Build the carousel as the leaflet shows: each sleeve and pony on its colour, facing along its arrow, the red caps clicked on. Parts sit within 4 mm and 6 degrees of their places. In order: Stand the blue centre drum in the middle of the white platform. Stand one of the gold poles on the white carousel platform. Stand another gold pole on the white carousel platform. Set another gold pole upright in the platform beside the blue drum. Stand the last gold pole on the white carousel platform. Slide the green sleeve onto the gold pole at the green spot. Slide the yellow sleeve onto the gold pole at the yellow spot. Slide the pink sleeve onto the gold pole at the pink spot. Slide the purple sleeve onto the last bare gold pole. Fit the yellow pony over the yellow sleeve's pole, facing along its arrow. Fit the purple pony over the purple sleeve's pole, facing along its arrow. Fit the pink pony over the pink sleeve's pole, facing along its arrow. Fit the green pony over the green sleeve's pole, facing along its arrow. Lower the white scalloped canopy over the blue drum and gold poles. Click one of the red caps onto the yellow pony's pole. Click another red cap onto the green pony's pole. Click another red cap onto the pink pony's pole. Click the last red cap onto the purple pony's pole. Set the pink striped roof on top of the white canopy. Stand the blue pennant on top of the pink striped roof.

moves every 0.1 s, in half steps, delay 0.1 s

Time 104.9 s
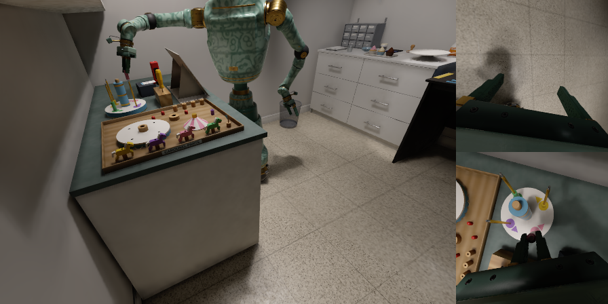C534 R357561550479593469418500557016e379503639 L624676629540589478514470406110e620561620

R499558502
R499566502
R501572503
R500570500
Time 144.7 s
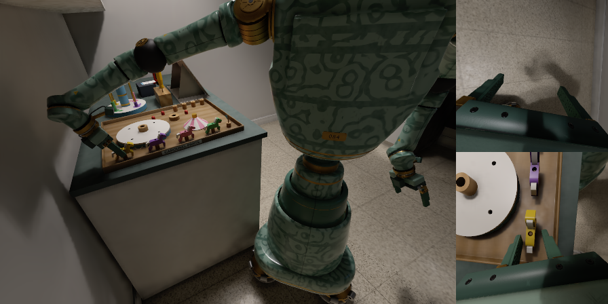C534 R398600403531590529568500427039e442523414 L684675401541589478514470406110e668554416

hold
hold
R500498500500500500494
hold
R500500500500500500494
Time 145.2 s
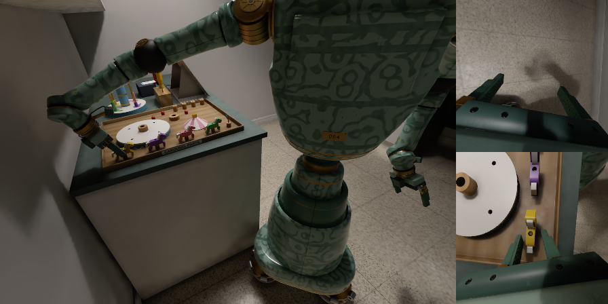C534 R398600403531590529568500427033e442523413 L684675401541589478514470406110e668554416

hold
R500500500500500500494
hold
R502498501499500502494
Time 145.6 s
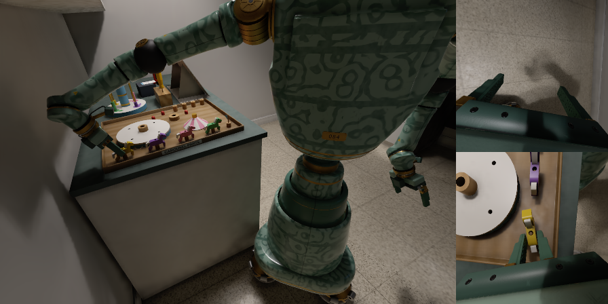C534 R397600403531590529568500427021e442523413 L684675401541589478514470406110e668554416

hold
R500498500500500500494
R500500500
R500490500
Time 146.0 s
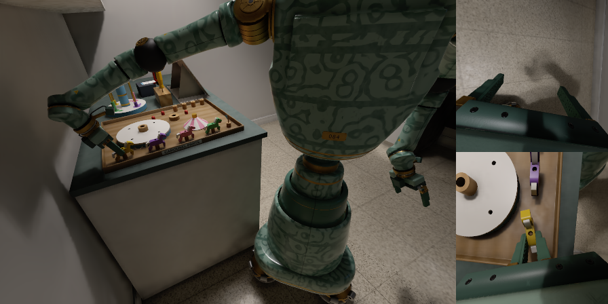C534 R398600403531591529568500427016e442523414 L684675401541589478514470406110e668554416

R502468501
R509456484500496500500
R519460458500484500500
R528468429501470498500
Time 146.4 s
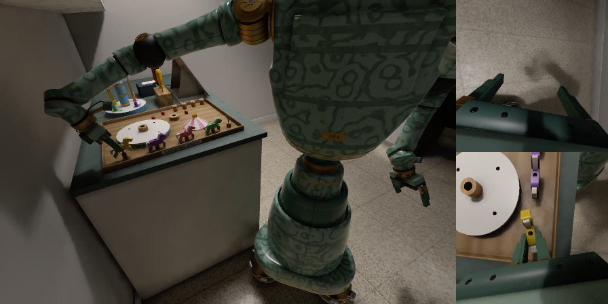C534 R399594401530591530570500428015e441518418 L684675401541589478514470406110e668554416

R535474408501454498500
R537476398501442498500
R537480396501434498500
R533482401501432498500
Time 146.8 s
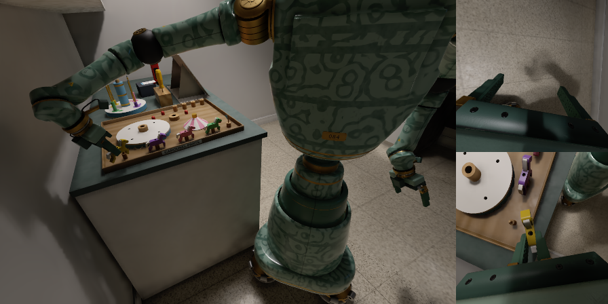C534 R405589385520590538588500452015e441517415 L684675401541589478514470406110e668554416

R529486406501430498500
R527486412500430500500
R525488415500430500500
R526488418500430500500
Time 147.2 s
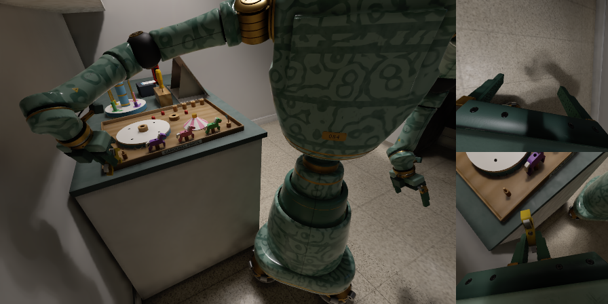C534 R412585363497590543600500507015e441518403 L684675401541589478514470406110e668554416

R526488420500430500500e502488458
R528486421500430500500e502480462
R529482423500430500500e502476468
R529480428500430500500
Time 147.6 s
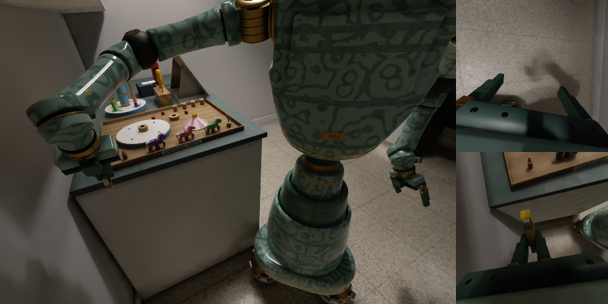C534 R416583348478590537587500549015e442516397 L684675401541589478514470406110e668554416

R532478427501430498500e503480477
R535474430501430498500e503480477
R538470431500430500500e502482484
R539466434500430500500e501486492
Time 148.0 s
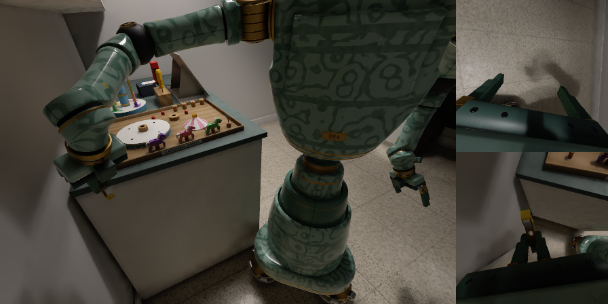C534 R423578333463590523552500586015e442512391 L684675401541589478514470406110e668554416

R542464437500430500500e500486494
R548460440498430499500e500482496
R551454443498430499500
R555448449501428498500
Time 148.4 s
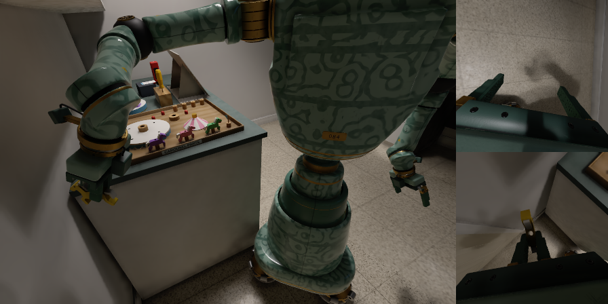C534 R434569318456590498497500600015e442507389 L684675401541589478514470406110e668554416

R557446454501430498500
R562440458500430500500
R567432467498430499500
R573428484501430498500
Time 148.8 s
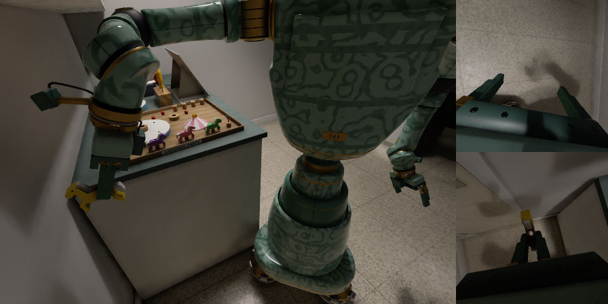C534 R444559310461590480454500589015e442504390 L684675401541589478514470406110e668554416

R580430511501430498500
R572460540501436498500
R553510567501444498500
R532544571501456498500
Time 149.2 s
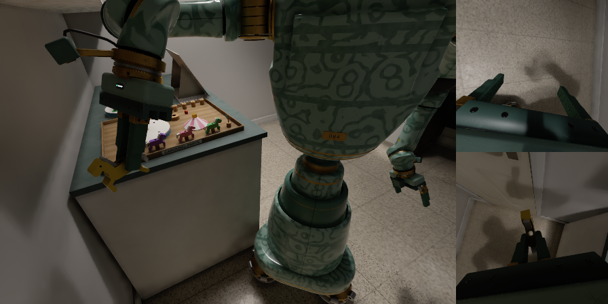C534 R460546311475590464417499556015e441500396 L684675401541589478514470406110e668554416

R516550556501470498500
R508536533501484498500
R504518512
hold
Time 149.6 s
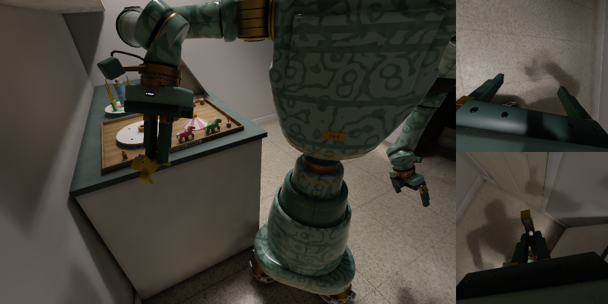C534 R464555322485590459406500535015e440504410 L684675401541589478514470406110e668554416

R499500502500500500500
R499500502
hold
B499501500
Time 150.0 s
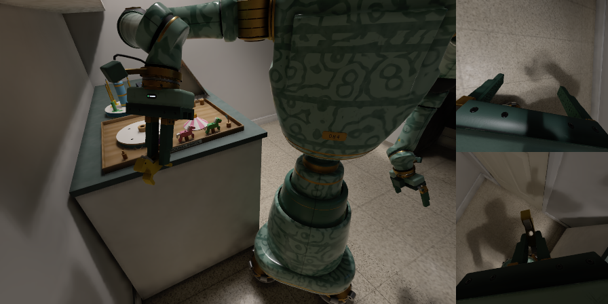C534 R465555323485590459406500534015e440504411 L684675401541589478514470406110e668554416

B495506500
B488512500
B481519500
B476525500
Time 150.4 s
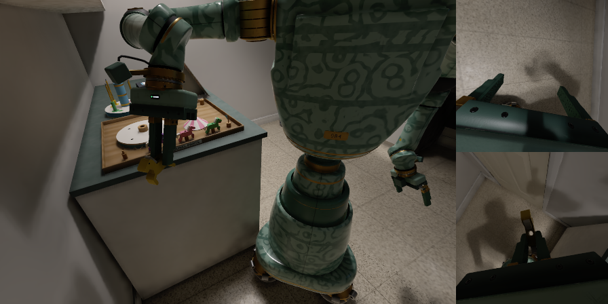C534 R467556324485590459406500534015e443504412 L687674402541589478514470406110e671554417

B472529500
B469532500
B466534500
B466535499
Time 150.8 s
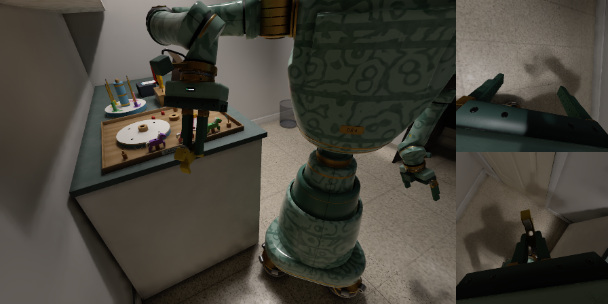C534 R482556331485590459406500534015e457504418 L702675409541589478514470406110e686554424

B467534499
B469532500
B472528500
B477524500
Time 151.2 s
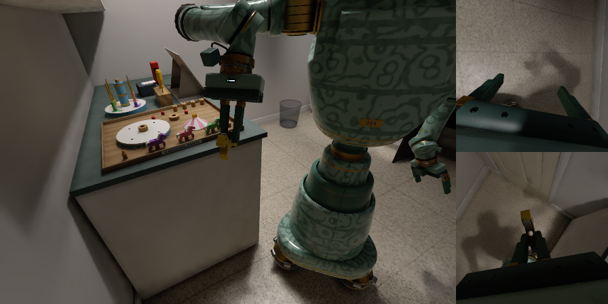C534 R500555339485590459406500534015e475504427 L720675417540589478514470406110e703554432

B482518500
B489511500
B495505500
B498500500
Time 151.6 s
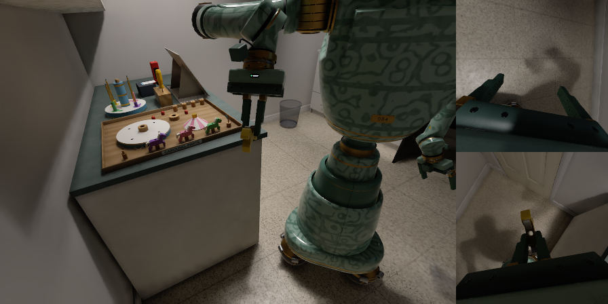C534 R510555344485590459406500534015e485504431 L730675422540589478514470406110e713554437

B498497500
B496495500
B494493500
B491491500
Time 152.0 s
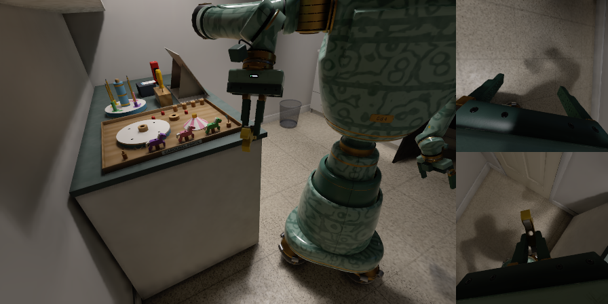C534 R509555345485590459406500534015e485504433 L729675423540589478514470406110e713554438

B490489500
B488487500
B486485500
B485484500
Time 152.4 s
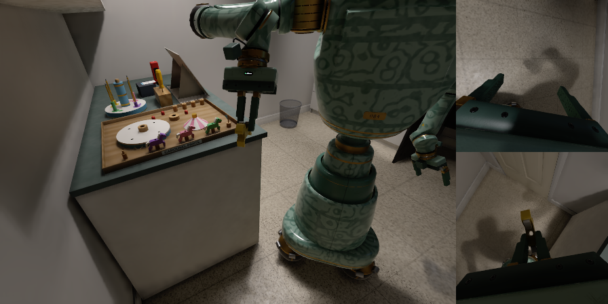C534 R507555350485590459406500534015e482504438 L727675428540589478514470406110e710554443

B483482500
B481480500
B479478501
B478477501
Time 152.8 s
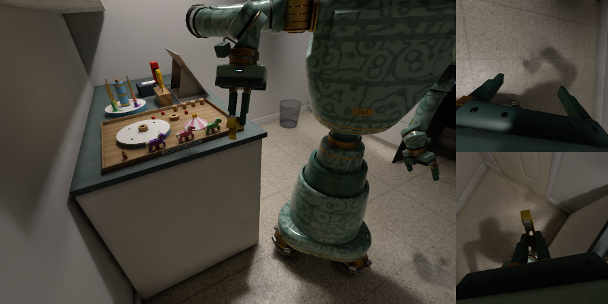C534 R501555361485590459406500534015e476504450 L721675439540589478514470406110e704554455

B477476500
B475474500
B474472500
B472471501
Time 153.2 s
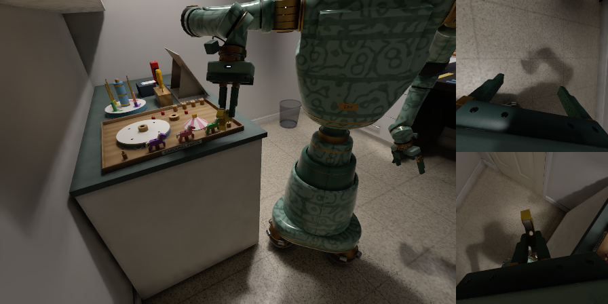C534 R495555373485590459406500534015e469504463 L715675452541589478514470406110e698554469

B471470500
B470469500
B470468500
B468466501
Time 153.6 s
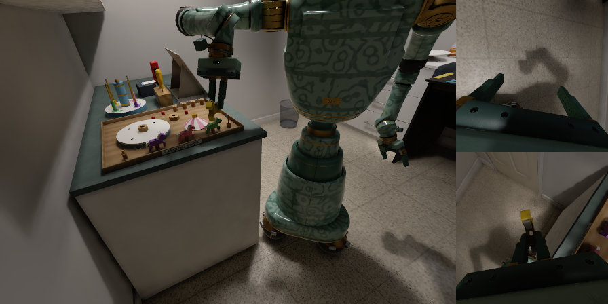C534 R487555389485590459406500534015e461504479 L707675468541589478514470406110e690554485

B467465501
B467465500
B466464500
B466464501
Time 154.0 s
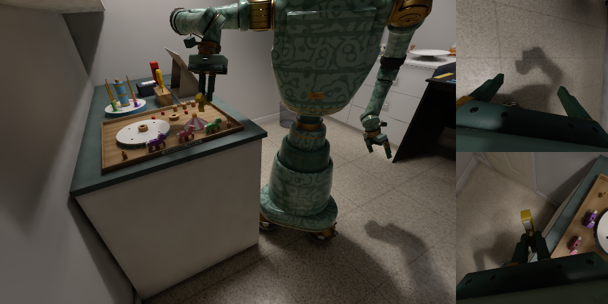C534 R478555407485590459406500534015e452504497 L698675485541589478514470406110e680554503

B465463501
B465463500
B464462500
B464463500
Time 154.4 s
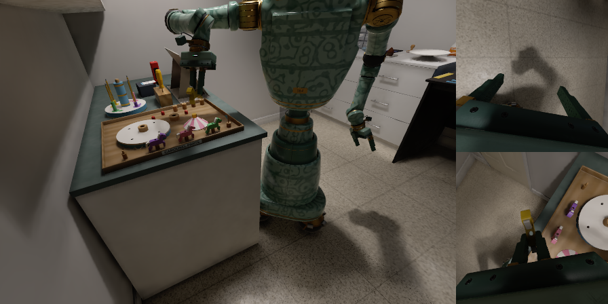C534 R470555423485590459406500534015e445504511 L689675502541589478514470406110e673554517

B464463501
B464462501
B465463500
B464463500
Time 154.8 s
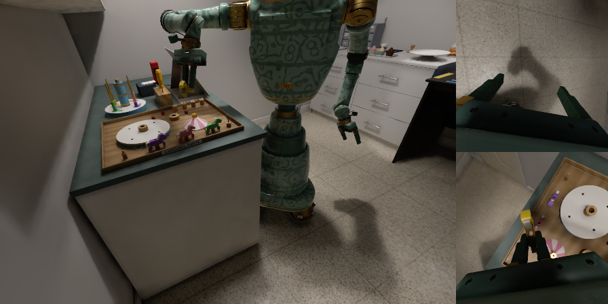C534 R460555442485590459406500534015e435504530 L680675522541589478515470406110e663554536

B465463500
B466463501
B466464501
B466465500
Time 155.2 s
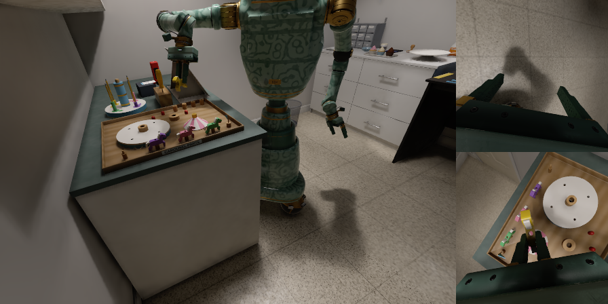C534 R450555463485590459406500533015e423504553 L669675543541589478515470406110e651554560

B467465500
B468467500
B469468500
B470468500
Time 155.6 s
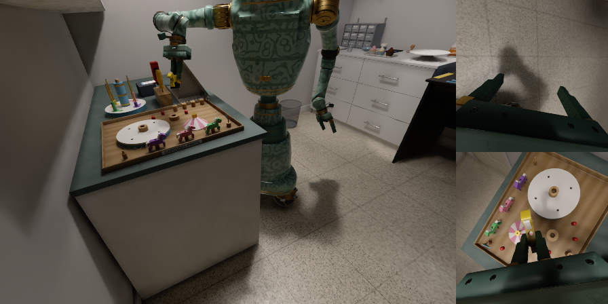C534 R442555479485590458406500533015e416504566 L661675558541589478515470406110e645554573

B472469501
B472471501
B474473500
B475474500
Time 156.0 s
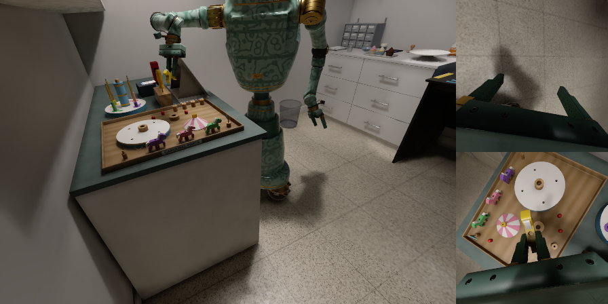C534 R433555496485590459406500533015e407504585 L652675576541589478515470406110e635554592

B476475500
B478477501
B480478500
B481480500
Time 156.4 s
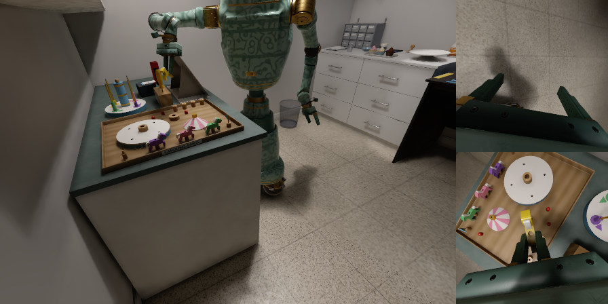C534 R427555507485590458406500533015e402504594 L646675587541589478515470406110e630554602

B482482500
B484483501
B486485500
B488487500
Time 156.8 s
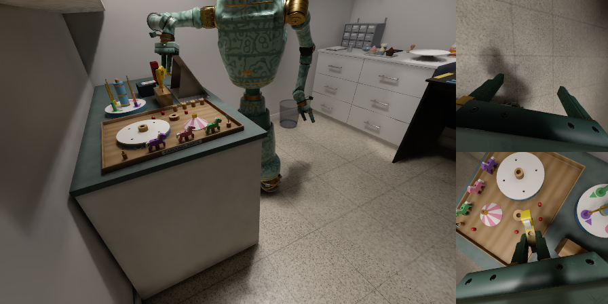C534 R422555516485590458406500533015e397504604 L642675597541589478515470406110e625554611

B490489500
B492491500
B493493500
B495495500
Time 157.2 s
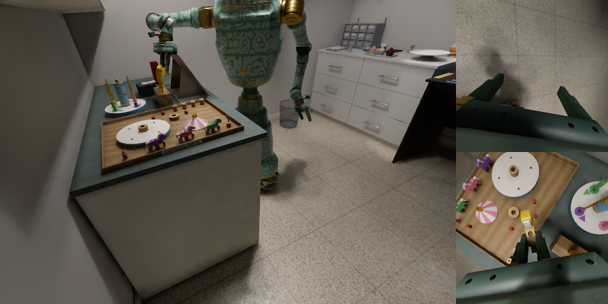C534 R419555522485590458406500533015e393504610 L638675603541589478515470406110e622554618

hold
hold
hold
hold
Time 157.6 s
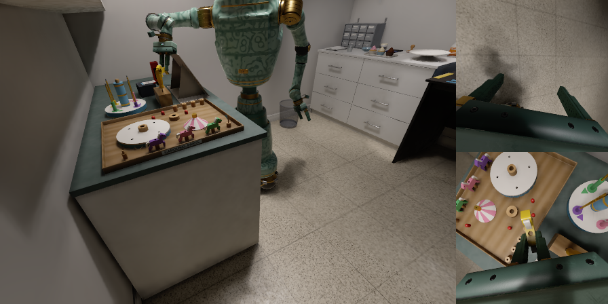C534 R419555524485590458406500533015e393504611 L638675604541589478515470406110e621554619

hold
R478496502
R453494504
R423490507
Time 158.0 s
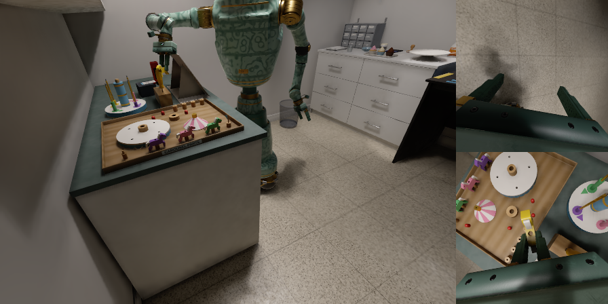C534 R416555524485590459406500533015e393504613 L638675604541589478515470406110e621554619

R402486507
R390482504
R384480502
R384482504
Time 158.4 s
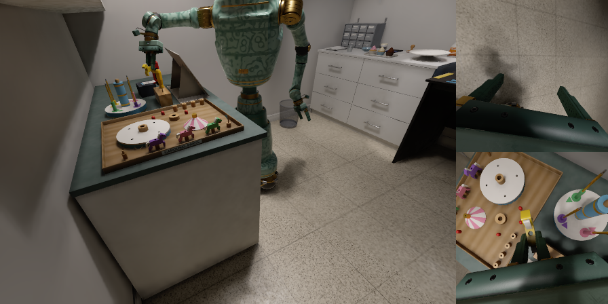C534 R398552524486590459406500533015e393504619 L638675604541589478515470406110e621554619

R385484507
R386494514
R387506523500502500500
R389516532
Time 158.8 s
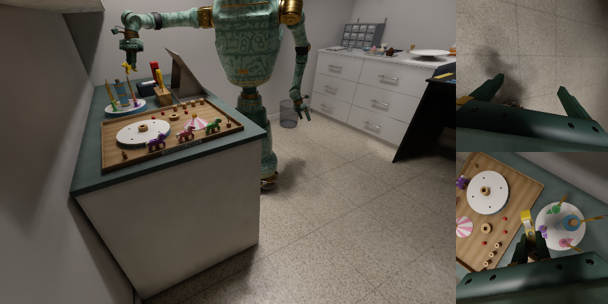C534 R374550526486590459406500533015e394503620 L638675604541589478515470406110e621554619

R393522540
R396520542
R402516539
R421510530
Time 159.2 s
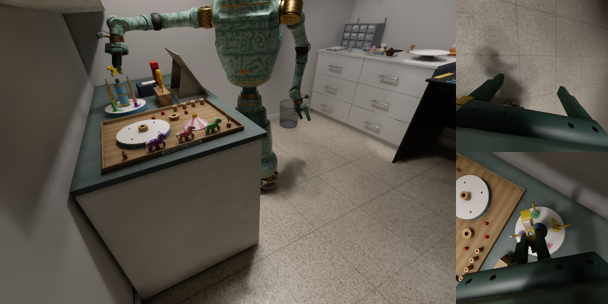C534 R352554533486590458406501533015e394504620 L638675604541589478515470406110e621554619

R447506519
R474502511
R492500503
hold
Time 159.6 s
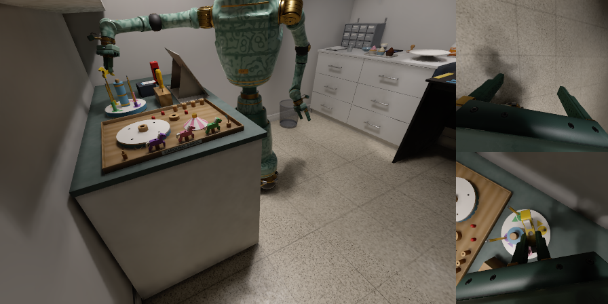C534 R339555538486590458406501534015e393505617 L638675604541589478515470406110e621554619

hold
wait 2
R490500504
R476502510
R469508511e497494481
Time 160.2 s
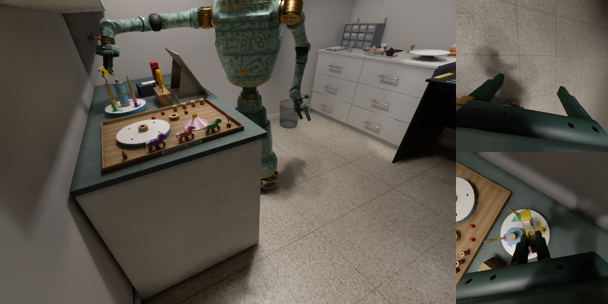C534 R337555538486590459406500534015e393505615 L638675604541589478515470406110e621554619

R472512510498502499500e497498481
R480516507
R489524506
R495520502500500500500
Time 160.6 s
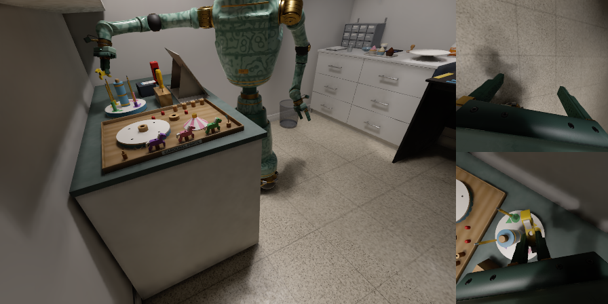C534 R333558540486590458406501534015e393505613 L638675604541589478515470406110e621554619

R498514499
R500514500
R502516501
R502510501
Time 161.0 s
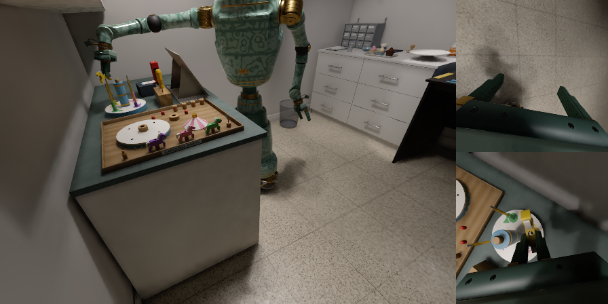C534 R332562540486590458406501534015e393507612 L638675604541589478515470406110e621554619

R500504500
R500500500
hold
hold
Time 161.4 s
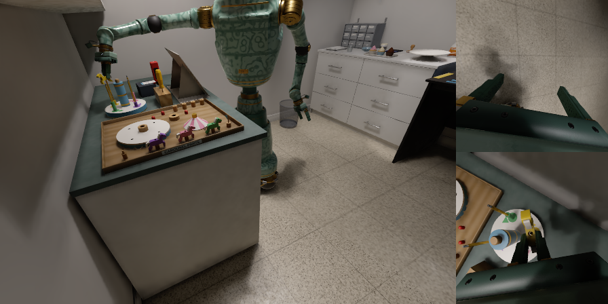C534 R332564540486590458406501534015e393507612 L638675604541589478515470406110e621554619

R500506500
R500514500
R500524500
R502530501
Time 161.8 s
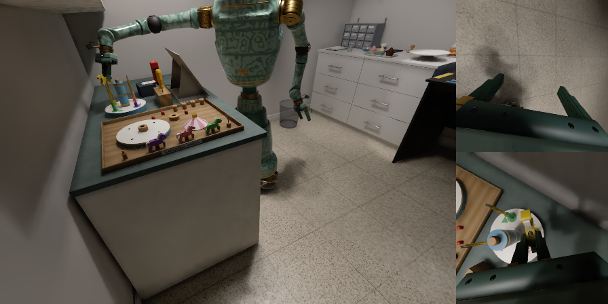C534 R332566540486590458406502534015e393508611 L638675604541589478515470406110e621554619

R502540501
R502548501
R500558500
R500566500
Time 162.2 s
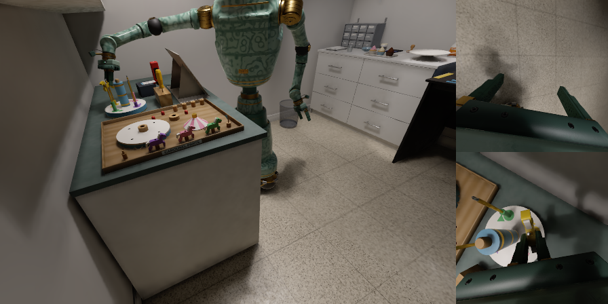C534 R332575540486590458406502534015e393510610 L638675604541589478515470406110e621554619

R500568500
R503564499
R502552501
R500538500
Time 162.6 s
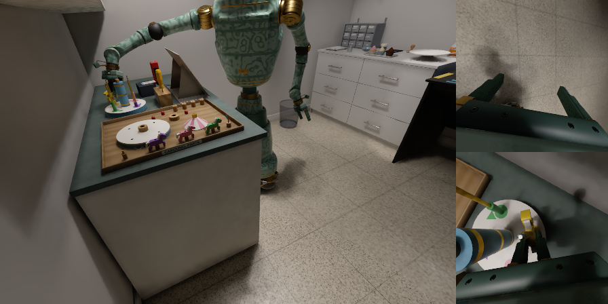C534 R332589540486590458406502534015e394516606 L638675604541589478515470406110e621554619

R500520500
hold
hold
hold
hold
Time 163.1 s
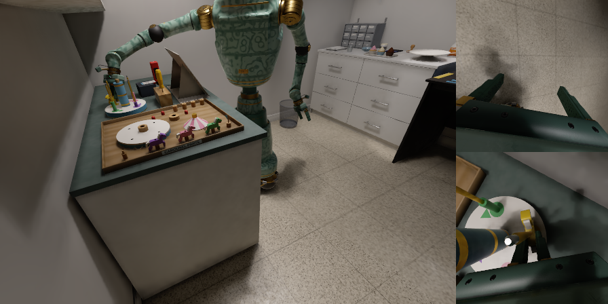C534 R332593540486590458406502534015e395519604 L638675604541589478515470406110e621554619

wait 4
R503498499
R503498497
hold
hold
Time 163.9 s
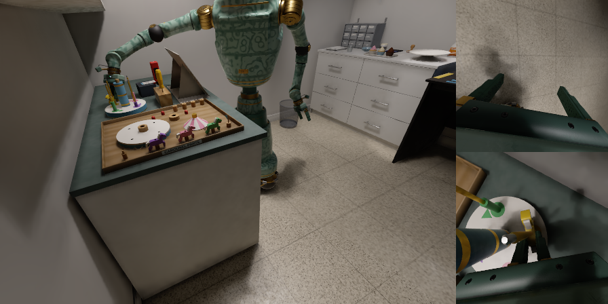C534 R333592539486590458406502534015e395518604 L638675604541589478515470406110e621554619

hold
R500498500500500500516
hold
hold
hold
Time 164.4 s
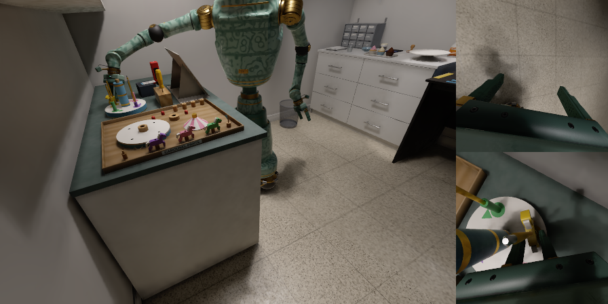C534 R333592539486590458406502535031e395518604 L638675604541589478515470406110e621554619

R501488503
R501470503
R499452502
R501442498
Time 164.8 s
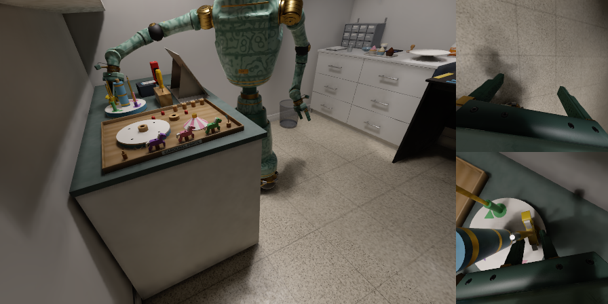C534 R333588540486590458406502535031e394517606 L638675604541589478515470406110e621554619

R501438498
R503438499
R502438501
R500438500
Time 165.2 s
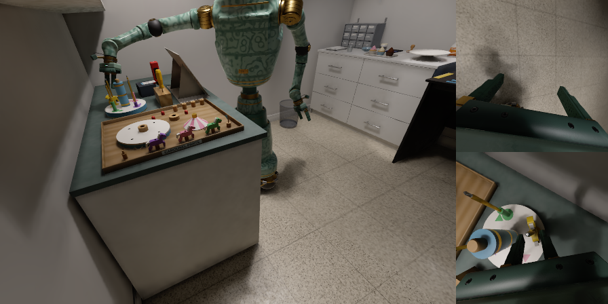C534 R333574539486590458406501535031e393510611 L638675604541589478515470406110e621554619

R501438498
R500438500
R513440488501504498500
R535446469503508499500
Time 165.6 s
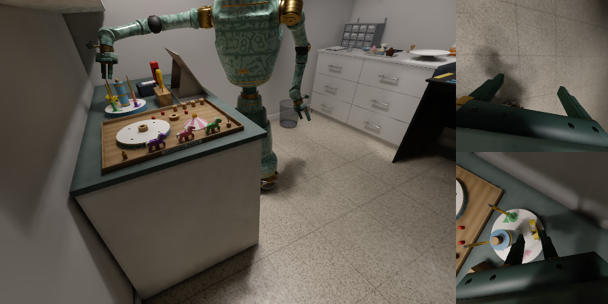C534 R333563539486590458406501535031e393507612 L638675604541589478515470406110e621554619

R559460446504512500500
R578484431505516498500
R590502423506522496500e500492470
R591512421508526497500e501492455
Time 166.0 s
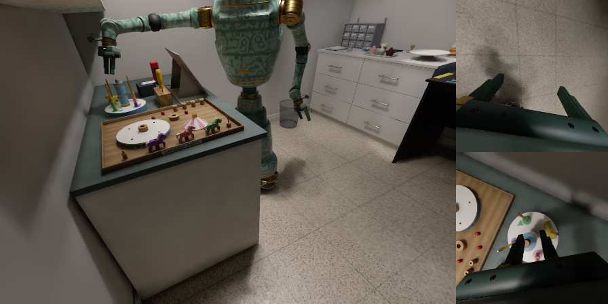C534 R346557528483591463410501544031e393505612 L638675604541589478515470406110e621554619

R590514423509528495500
R592518423509530493500
R592518423509532495500
R591518425509532495500
